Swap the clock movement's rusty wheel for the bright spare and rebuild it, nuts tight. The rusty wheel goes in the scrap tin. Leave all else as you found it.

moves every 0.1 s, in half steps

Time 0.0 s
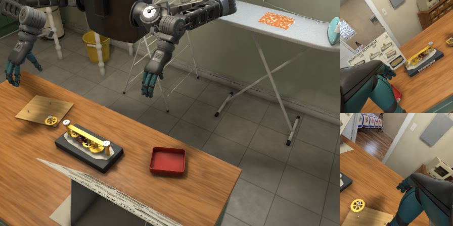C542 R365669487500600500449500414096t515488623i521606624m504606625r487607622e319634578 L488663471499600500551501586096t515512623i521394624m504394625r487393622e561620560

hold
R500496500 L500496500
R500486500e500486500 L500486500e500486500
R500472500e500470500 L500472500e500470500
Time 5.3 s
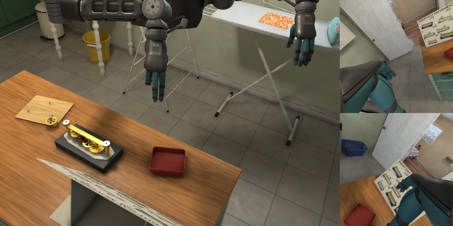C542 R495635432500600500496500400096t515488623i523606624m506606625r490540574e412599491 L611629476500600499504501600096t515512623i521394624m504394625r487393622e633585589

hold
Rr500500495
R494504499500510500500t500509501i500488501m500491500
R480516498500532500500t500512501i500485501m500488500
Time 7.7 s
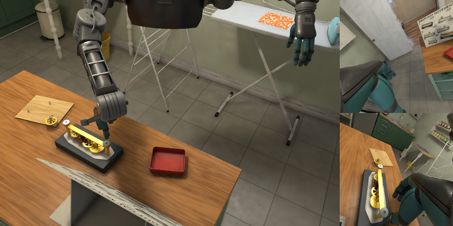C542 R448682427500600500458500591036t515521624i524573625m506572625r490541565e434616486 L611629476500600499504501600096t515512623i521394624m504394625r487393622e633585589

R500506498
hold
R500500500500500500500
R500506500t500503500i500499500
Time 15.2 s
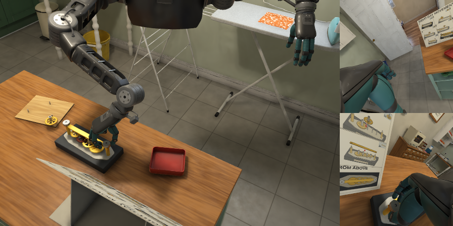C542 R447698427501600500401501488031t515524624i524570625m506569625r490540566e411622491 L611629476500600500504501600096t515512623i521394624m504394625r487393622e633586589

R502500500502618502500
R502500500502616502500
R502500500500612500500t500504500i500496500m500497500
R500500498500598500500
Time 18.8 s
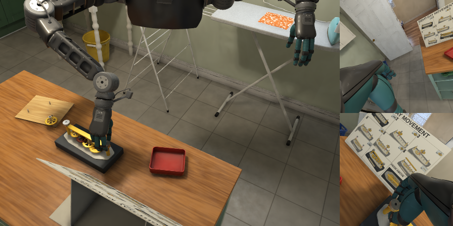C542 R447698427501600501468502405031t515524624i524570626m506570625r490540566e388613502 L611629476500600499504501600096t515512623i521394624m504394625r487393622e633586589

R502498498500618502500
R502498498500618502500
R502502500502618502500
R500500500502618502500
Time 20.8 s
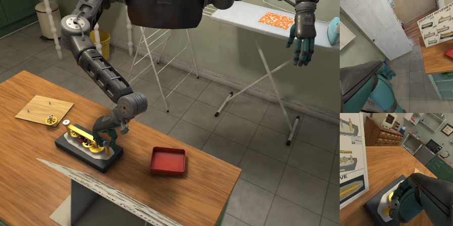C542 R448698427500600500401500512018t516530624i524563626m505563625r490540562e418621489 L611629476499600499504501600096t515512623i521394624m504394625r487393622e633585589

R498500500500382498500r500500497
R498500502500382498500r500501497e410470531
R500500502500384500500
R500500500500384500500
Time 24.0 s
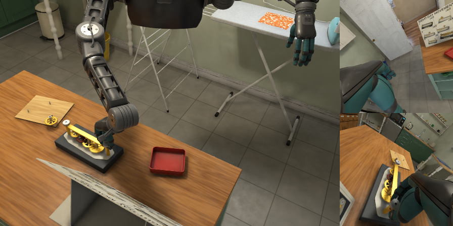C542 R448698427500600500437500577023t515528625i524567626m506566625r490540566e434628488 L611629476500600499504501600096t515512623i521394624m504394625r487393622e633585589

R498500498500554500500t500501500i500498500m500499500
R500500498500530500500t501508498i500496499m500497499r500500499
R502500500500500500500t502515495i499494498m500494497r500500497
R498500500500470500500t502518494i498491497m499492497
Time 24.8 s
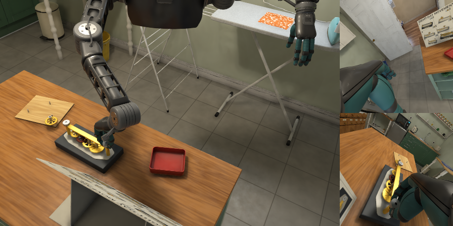C542 R448698427500600500420500560018t516532624i524565626m506564625r490540560e428627488 L611629476499600499504501600096t515512623i521394624m504394625r487393622e633585589

R498498500500386500500
R498498500500382500500m500492497r500501497
R496500500500380500500
R496500498500380500500
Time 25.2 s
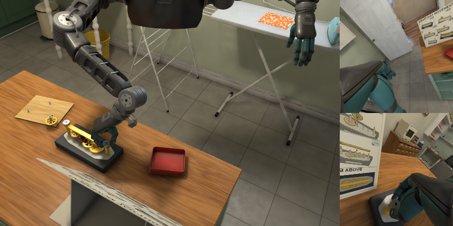C542 R448698427500600500402500481018t515531624i523564625m506563625r490541557e410619491 L611629476499600499504501600096t515512623i521394624m504394625r487393622e633585589

R496498498500382500500r500501499
R498498498500382500500
R498500498500380500500
R498500498500380500500t501519494i499491497r499501499
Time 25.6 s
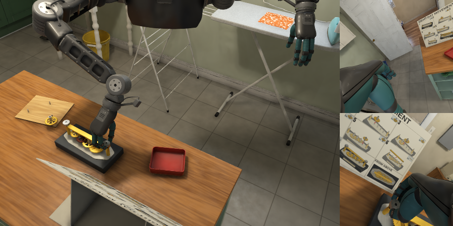C542 R448698427499600501450501414018t515531624i523563625m506563625r490542556e393613498 L611629476499600499504501600096t515512623i521394624m504394625r487393622e633585589

R497498496498380498500
R498498496498390498500
R498498496498404498500
R501498494498432498500t500509498i499495499m500497499e491478509
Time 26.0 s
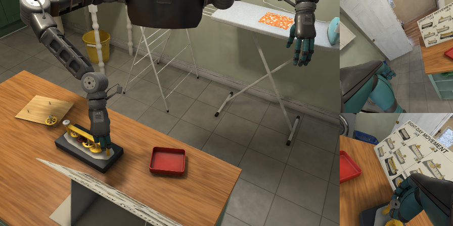C542 R447698427499600500525501403018t515531624i524564625m506563625r489543555e382609507 L611629476499600499504501600096t515512623i521394624m504394625r487393622e633585589

R500498496498466496500t500499500i500499500m500499500
Rt500498500i500502500m500502500
Rt500497500i500504500m500504500
Rt500496500i500506500m500506500r500499503
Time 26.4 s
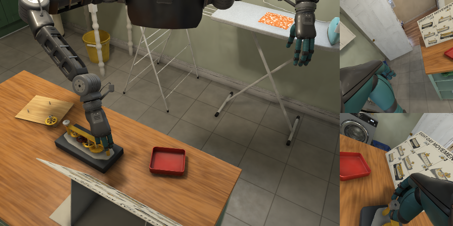C542 R448698427501600500540499408023t515527625i524566625m506565625r489543555e381607507 L611629476500600499504501600096t515512623i521394624m504394625r487393622e633585589

Rt500496500i500504500r500499505
Rr501499505
R500502502502516500500t500499500r501499506
R500502502504546500500r500499505
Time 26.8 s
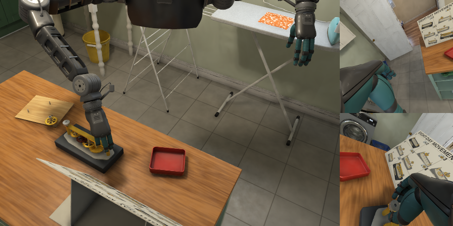C542 R447698427501600500536500407031t515524624i524569625m506570625r490541562e382608507 L611629476500600499504501600096t515512623i521394624m504394625r487393622e633585589

R502502502502576502500r500499504
R502500500500600502500
R502498500500616500500
R502498498500620500500
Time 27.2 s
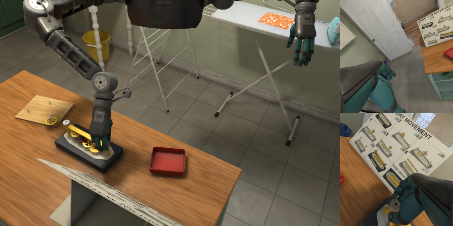C542 R447698427501600501472502404031t515523625i524569625m506570625r490540565e387612502 L611629476500600500504501600096t515512623i521394624m504394625r487393622e633585589

R502500498500620502500
R502500500500620502500
R502500500502620502500
R500500500502620502500
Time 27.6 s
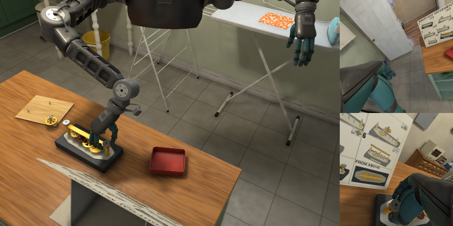C542 R448698427502600500409501458031t515523625i524569625m506570625r490540566e404619493 L611629476500600500504500600096t515512623i521394624m504394625r487393622e633585589

R502500500502620502500
R502500500502620502500
R502500498502618500500
R500500498500616500500
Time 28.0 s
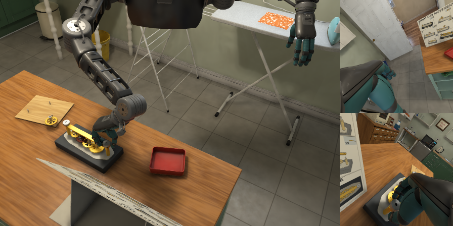C542 R448698427501600500409501541031t515523625i524569625m506570625r490540566e423626489 L611629476500600500504500600096t515512623i521394624m504394625r487393622e633585589

R500500500500606500500t500506500i500495500m500496500
R498502500500588500500
R498500500500568500500t500505500i500495500m500496500
R500500500500540500500t500504500i499500500m500498500
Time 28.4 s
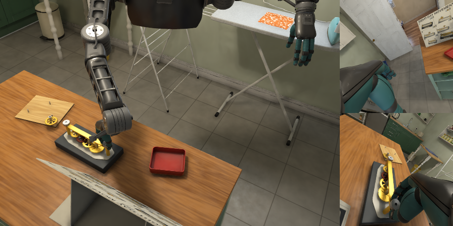C542 R448698427501600500452500588022t515529625i524566626m506566625r490540566e439629488 L611629476500600499504501600096t515512623i521394624m504394625r487393622e633585589

R500500500500510502500t501505498i499497499m500498499
R500500498500474502500t501511496i499494498m500496498r500500497
R498500500500448500500t501514495i499491497m500494497
R498500500500424500500r500500497
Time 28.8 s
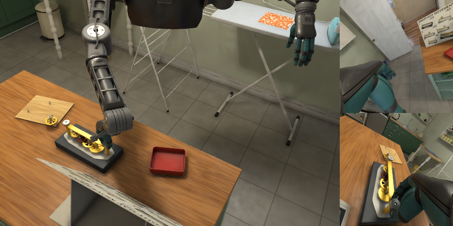C542 R448698427500600500442500582019t515531623i524565625m506564624r490540563e436629488 L611629476500600499504501600096t515512623i521394624m504394625r487393622e633585589

R498500500500404500500t501514496i499490497m500494498r500500497
R498498500500390500500t502515495
R498498500500384500500m500493498r500500497
R498500500500382500500r500501497
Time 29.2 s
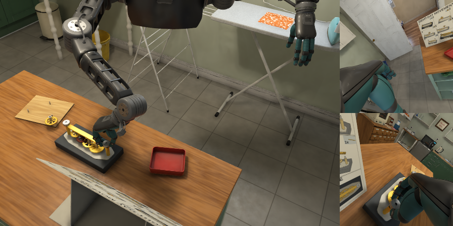C542 R448698427500600500402500521018t514531623i524564625m506564624r490540560e419624489 L611629476500600499504501600096t515512623i521394624m504394625r487393622e633585589

R498500500500382500500
R498500500500380498500
R498500500500380498500t502516495i498492498m499495498r500501498
R498500500498382498500
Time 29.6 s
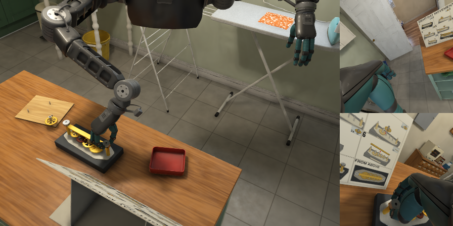C542 R448698427500600501420501440018t515531624i524564625m506563624r490542557e401616494 L611629476499600499504501600096t515512623i521394624m504394625r487393622e633585589

R498500498498382498500
R498500498500382498500
R498500500500384500500
R500500500500394498500
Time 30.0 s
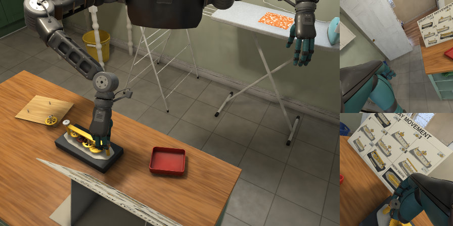C542 R447698428500600501491501400018t515531623i523564625m505563624r490542556e385612504 L611629476499600499504501600096t515512623i521394624m504394625r487393622e633585589

R500500500500408498500
R500500498498434498500t501507498i499495499m500497499
R500500498498466498500t500499500i500499500m500499500
Rt500497500i500502500m500502500
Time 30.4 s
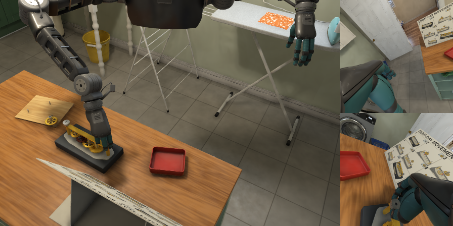C542 R447698427500600501538501408020t515530624i523565626m505564624r490542556e381610508 L611629476500600499504501600096t515512623i521394624m504394625r487393622e633585589

Rt500496500i500504500m500504500
hold
hold
Rt500498501r500499504
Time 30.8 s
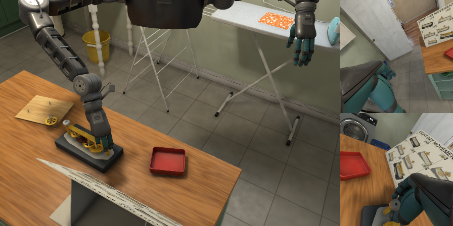C542 R447698427500600501539501408027t515526624i523569626m505568624r490542556e381610508 L611629476500600499504501600096t515512623i521394624m504394625r487393622e633585589

R500500500500516500500m501501501r500498506
R500500500502544500500t500498501r500498506e509506491
R502500500502576500500m501501501r500499505
R502500498500600500500i500501500m500501500r500500504
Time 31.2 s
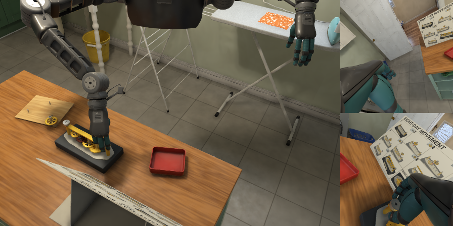C542 R447698427501600502502502400030t514524625i523569626m506569625r490540564e382611506 L611629476500600499504501600096t515512623i521394624m504394625r487393622e633585589

R502500498498614502500
R502500498498620502500
R502498498500620502500
R502500500502620502500
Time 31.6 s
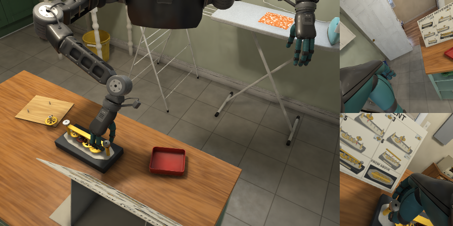C542 R447698427501600500427501432031t514524625i523570626m506570625r490540566e395616497 L611629476500600500504500600096t515512623i521394624m504394625r487393622e633585589

R502500500502620502500
R502500500502618502500
R502500500502618500500
R502500500502618500500
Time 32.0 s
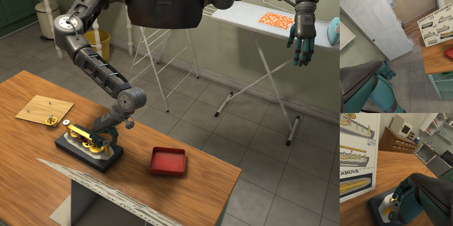C542 R448698427501600500400501510031t514524625i523570626m506570625r490540566e413623490 L611629476500600500504500600096t515512623i521394624m504394625r487393622e633585589

R502500500502618500500
R500500498500616502500
R500500498500606502500t501507500i500494500m500495500
R498500500500588500500
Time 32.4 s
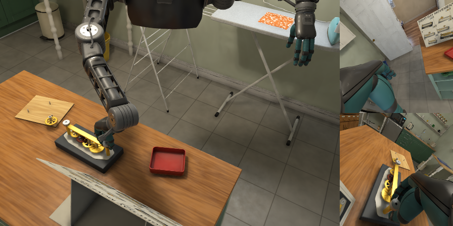C542 R448697427500600500437500577025t515527625i524567626m506567625r490540566e432629488 L611629476500600499504501600096t515512623i521394624m504394625r487393622e633585589

R498500500500566500500t500506500i500494500m500495500
R498502500500540500500t500501499i500498499m500500499
R502500500500510500500t501507498i500497499m500497499
R500500498500476500500t502514496i499493498m500494498r500500497
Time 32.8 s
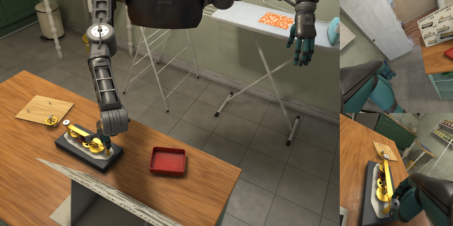C542 R448698427501600500455500589020t515530624i524566626m506565625r490540565e442629488 L611629476500600499504501600096t515512623i521394624m504394625r487393622e633585589

R498500500500450502500t502518494i498490497m500492497
R498500500500424502500r500500497
R498500500500404500500t501517494i498489497m500492497r500500497
R498500500500390500500
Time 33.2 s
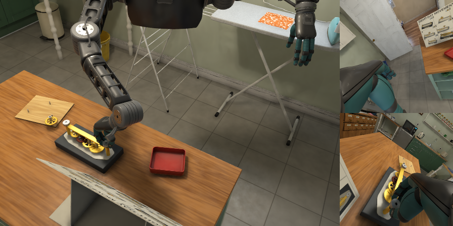C542 R448698427500600500413500550018t515532624i524565625m506565625r490540561e428628488 L611629476500600499504501600096t515512623i521394624m504394625r487393622e633585589

R498498500500384500500r500500497
R498500502500382500500r500501497
R498500500500382498500
R498500500500380498500
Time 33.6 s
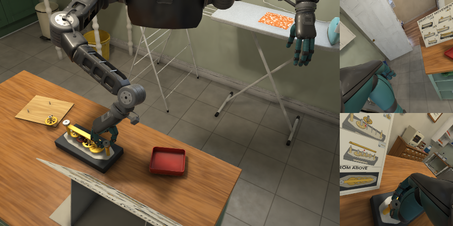C542 R448698427500600501405500469018t514531624i523564625m506564624r490541558e410621491 L611629476499600499504501600096t515512623i521394624m504394625r487393622e633585589

R498500500500380498500t503518494i499491497r500501498
R498500500500382500500
R498500500500382500500
R498500500500380498500
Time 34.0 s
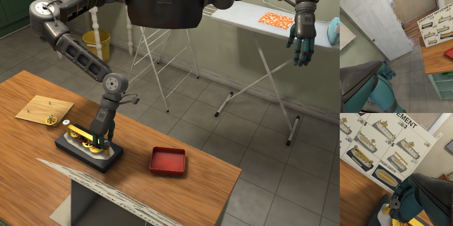C542 R448698428499600501461501408018t515531624i524564625m506564624r490542556e392615499 L611629476499600499504501600096t515512623i521394624m504394625r487393622e633585589

R498500498500380496500e429474550
R498500498498392498500
R498500498498408498500t502517495r500501500
R500500498500438498500t501508498i499496499m500497499
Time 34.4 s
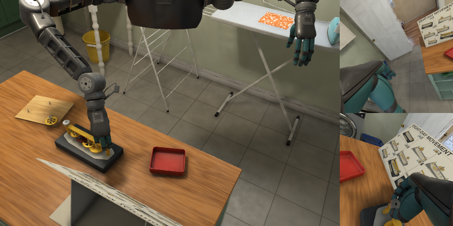C542 R447698427500600501531501405018t516531624i524564625m506564624r490543556e381610507 L611629476500600499504501600096t515512623i521394624m504394625r487393622e633586589

R500498498500470498500t500499500i500501500m500500499r500499500
Rt500498500i500502500m500502500r500499500
R500500498t500496500i500504500m500504500
hold
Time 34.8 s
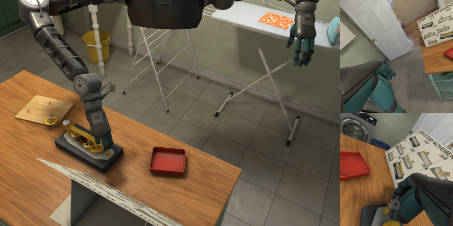C542 R447698427500600501538501408025t515527624i524568625m506567624r490542556e381609508 L611629476500600499504501600096t515512623i521394624m504394625r487393622e633586589

hold
R500500500500504500500t500498500r500499504
R500500502500530500500t500498500m500501501r500499505
R500500502500560500500i500501500r500500506
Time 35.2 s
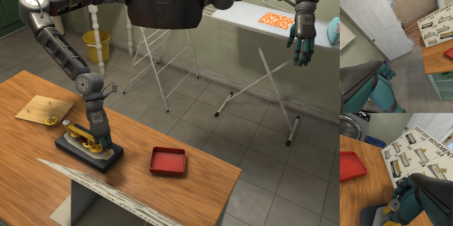C542 R447698428500600501525501403029t515525624i524569625m506569625r490541560e381610508 L611629476500600499504501600096t515512623i521394624m504394625r487393622e633586589

R502500500500588500500r500499506
R502500498500604500500t500499500e545514463
R504500498498612502500
R502500498498616502500r500500501
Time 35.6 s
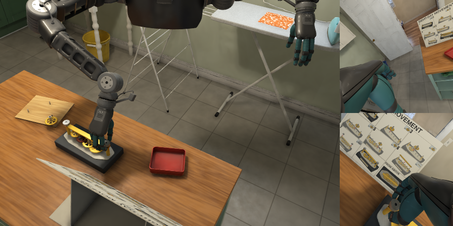C542 R448698427501600500454501411031t515524624i524570625m506569625r490540565e389613501 L611629476500600499504501600096t515512623i521394624m504394625r487393622e633585589

R502500498500618502500
R500500498502620502500
R502498498502620502500
R502500500502618500500
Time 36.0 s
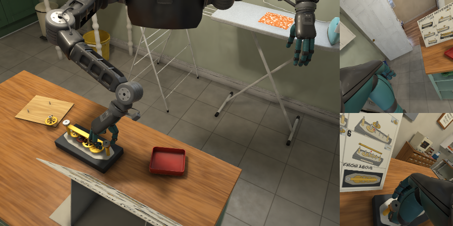C542 R448697427501600500403501476031t515524624i524570625m506569625r490540566e406620492 L611629476500600500504500600096t515512623i521394624m504394625r487393622e633585589

R502500500502618500500
R500502500502618500500e595524479
R502500500502616502500
R500498498500612502500t500503500i500496500m500496500
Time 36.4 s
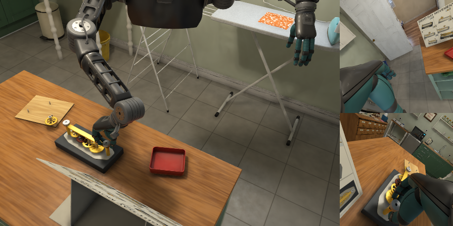C542 R448697427500600500417500556031t515524624i524570625m506569625r490540566e425625488 L611629476500600499504501600096t515512623i521394624m504394625r487393622e633585589

R500500500500598500500t500504500i500495500m500495500
R498500498500584500500t500504500i500495500m500495500
R498500500500556500500t500504500i500495500m500496500
R500500500500528500500i499500500m500499499
